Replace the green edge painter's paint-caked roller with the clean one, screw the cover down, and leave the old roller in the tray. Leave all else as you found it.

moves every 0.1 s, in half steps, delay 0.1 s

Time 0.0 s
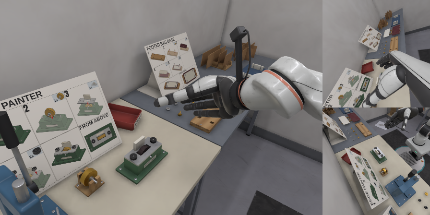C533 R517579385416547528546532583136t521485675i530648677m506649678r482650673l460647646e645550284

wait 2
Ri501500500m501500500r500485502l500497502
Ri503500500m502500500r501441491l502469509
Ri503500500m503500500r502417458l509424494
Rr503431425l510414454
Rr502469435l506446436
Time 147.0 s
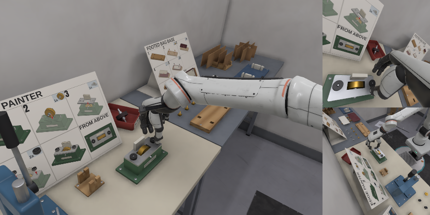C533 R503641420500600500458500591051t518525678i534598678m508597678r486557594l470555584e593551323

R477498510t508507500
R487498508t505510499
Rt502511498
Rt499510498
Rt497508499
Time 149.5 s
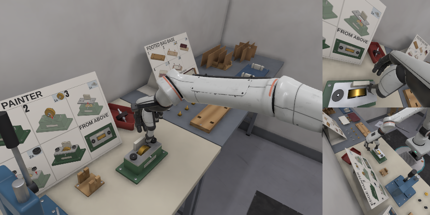C533 R498641424501600499458501591041t528535677i534598678m508597678r486557594l470555584e589554327

R522498524t496505499
R533496512t495501500
R534498498t494498500
R530498487t495495501
R523502480t494491501
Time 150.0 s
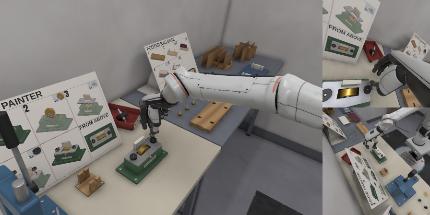C533 R505640427499600500458500591028t526548674i534598678m508597678r486557594l470555584e593552326

R515500474t492485503
R508500469t491479504
R506498462t491472505
R506498455498496499500t492465506
R506496455498484499500t494456507
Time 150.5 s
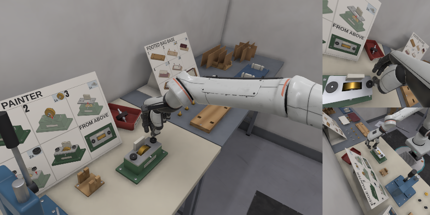C533 R506641422500600502458498591012t519564669i534598678m508597678r486557594l470555584e596550322

R505494456496472499500t497448509
R505500464496478499500t502444508
Rt505491501
Rt505517499
Rt504523499
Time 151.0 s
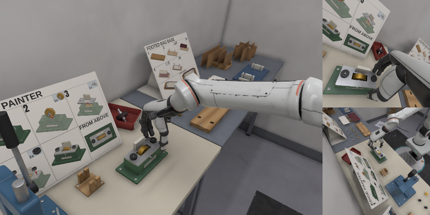C533 R506641416500600501446499584056t519520678i534598678m508597678r486557594l470555584e598549320

Rt502515499
Rt501507500
R501498498500490500500t500503500i500494500m500496500
R501498498500472500500t500504500
R503498500500460500500t500505500i500493500m500495500
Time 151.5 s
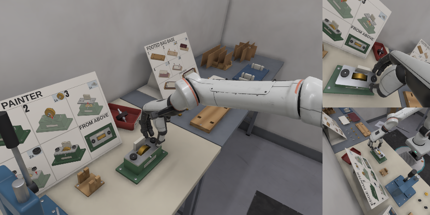C533 R506641416500600500438500578036t521536677i534593678m508594678r486557594l470555584e598549321

R503498500499456502500t500505500i500493500m500495500
R503498500499454502500t500505500i500493500
R500498500499456502500t500505500i500493500m500495500
R500498500498470503500t500505500i500493499m500495500
Rt500505500i500493499
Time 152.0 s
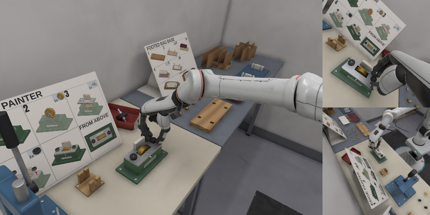C533 R506641416501600500413500549021t522543677i534583678m508587678r486557594l470555584e598550326

R501498498499498502500t499500500i499498500m500495500
Rm501495500
hold
Rt500507499i500496499m500500499
Rt501514497i499493498m499497498r500500497l500501498
Rt501520495i499490497m499494497r500500496l501501496
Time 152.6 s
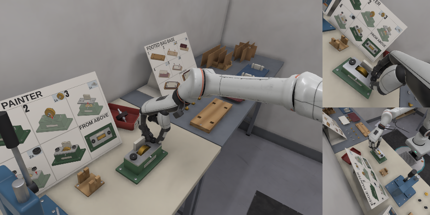C533 R506641416500600500413500549017t522544677i534582679m509583678r486558593l470555584e598551326

Rm500493497r500500496
Rt501515496i498492497m500494498r500500496l501501496
Rt501516495i498491497m500494497r500500496l501501497
Rt501518495m499493497r499500496l501501497
R503498500500502500500t501519494i498490496r499501496l500501497
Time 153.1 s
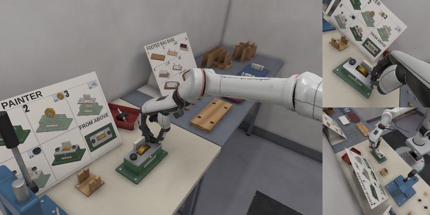C533 R506641416500600500413500549016t522545677i535581679m509583677r486557586l470557578e598550326

R503500500500516500500r500501496l500501497
R503500500500532500500r500501496l500501497
R501498498500542500500
R503500500501544498500m500492497r499501497l500501498
R503498500501544498500
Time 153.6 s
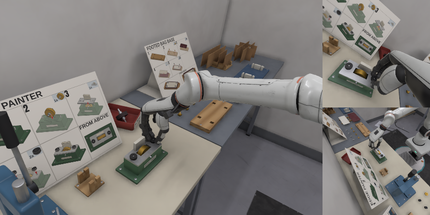C533 R506641416500600499430501572014t519546676i535580678m508583678r486559581l469559574e599549322

R503498500501546498500t506517495m500491496r500502498
R503498500501548498500
R503498500501548498500
R503498500501548498500t510511497i498494498m500492496r499501499l500500499
R504498501502558497500t512513497m499490496
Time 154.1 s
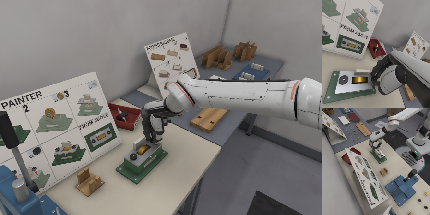C533 R506641416499600499467500594013t515548676i535578677m509585678r486560580l469559572e596549320

R504500501501574498500t513515497i497494498m499488495
R504500501501574498500t513516496i497493497
R504500501500544497500t514516496m499487494
hold
Rt506515496m499486494
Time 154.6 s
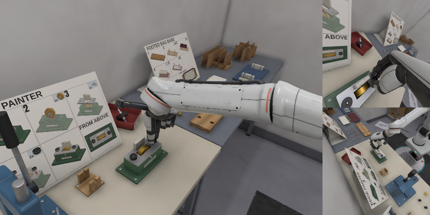C533 R505641416499600500512500599012t523549676i534577677m508586678r485561579l468559572e588553322

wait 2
R510500500t503509497i499497499m500490496
R510498500t501502499i500499500m500498499
Rt500499500i500501500m500501500
Rt500499500i500501500m500501500
Rt500498500i499502500m500501500
Rt500497500i499502500m500502500
Rt499493500i499510499m500506499r500499502l500499502
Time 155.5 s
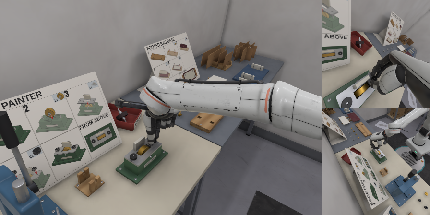C533 R506640416500600500512500599017t524546676i535581678m509588679r485561579l468559572e588553322

Rt498487500i499517499m500510499r501495505l502496504
Rt498489500i500519500m500507499r500497509l501499506
Rt499496500i500509501r500499506l501499504
R501496498t499499500i500502501m500502500r500500504l501499508
R501482498t500495500i500504501m500507500r500500503
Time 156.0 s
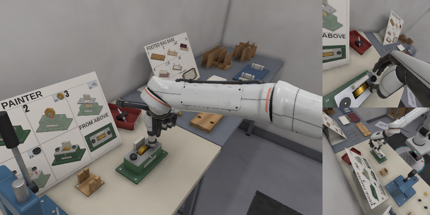C533 R506640416500600500513500599043t522534676i534600677m509597678r486557587l469557578e588553323

R504464498t500489500i500511500m500513500r500500503l501499505
R511452498499492504500t500484500i500515500m500516500r500500503
R517450500496484509500t500482500i500517500m500517500r500500503
R524454501492478514500t500482500i500517500m500517500r500500503
R530462500491472518500t500482500i500517500m500517500
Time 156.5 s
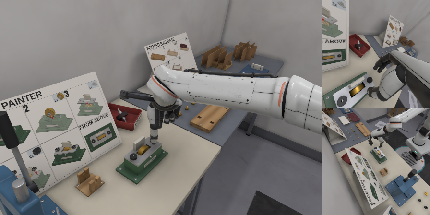C533 R508631416496600498505503600082t521515676i534618678m509618678r486557592l470555584e595550319

R537468498492470521500t500483500i500517500m500517500
R541472498492470521500t500483500i500517500m500517500
R543478500492470521500t500484499i500516499m500517500
R544482501492470521500
R547482500489472522500t500495499
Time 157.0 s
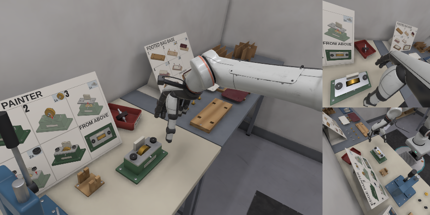C533 R517624415480597486475509596136t521487676i534647677m509646678r486557594l470555584e608546313

R546482499490472520500
R544484501492470521500
R543486500492470521500
R544486501490472520500
R544486501489472522500
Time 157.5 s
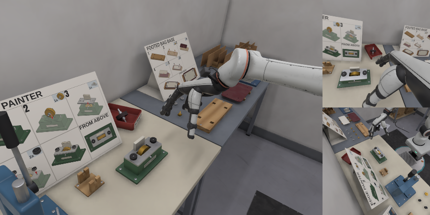C533 R529619414469591472448509585136t521484675i534648677m509649678r486557594l470555584e612546315

R543486500489470522500
R543486500490470520500
R542486501490470520500
R542488501488470519500
R534490501491476516500
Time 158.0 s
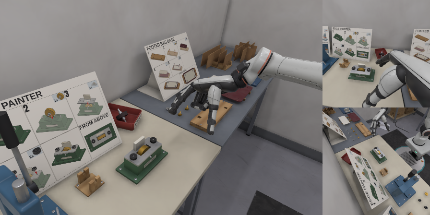C533 R540615414463582455426503567136t521484675i534648677m509649678r486557594l470555584e613548326

R526492499492482511500
R514496498494488508500
hold
hold
R500498497498500499500
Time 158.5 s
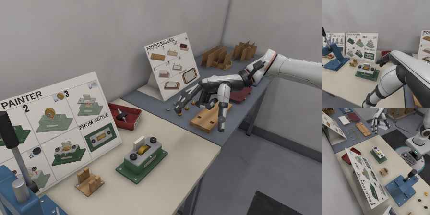C533 R544614414463577448418499557136t521484675i534648677m509649678r486557594l470555584e613550331

hold
hold
hold
hold
hold
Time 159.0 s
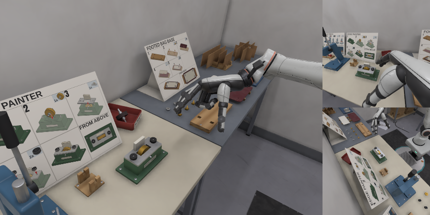C533 R544614413463577447418500557136t521484675i534648677m509649678r486557594l470555584e613550331

hold
hold
hold
hold
hold
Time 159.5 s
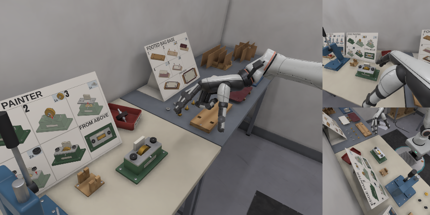C533 R544614413463577447418500557136t521484675i534648677m509649678r486557594l470555584e613550331

done
